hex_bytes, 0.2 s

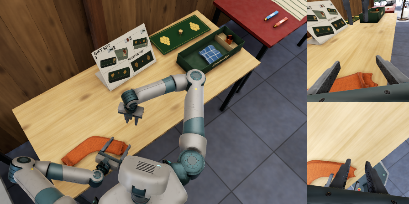R -70 1262 579, 0 100 0, 97 0 -24, 40. L -135 1349 481, 39 36 85, 91 0 -41, 100. Base. Camera 1435, 4 87 49, 100 -4 0

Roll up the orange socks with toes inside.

800800800800800800AFB7A87FE82180080080037C800800800
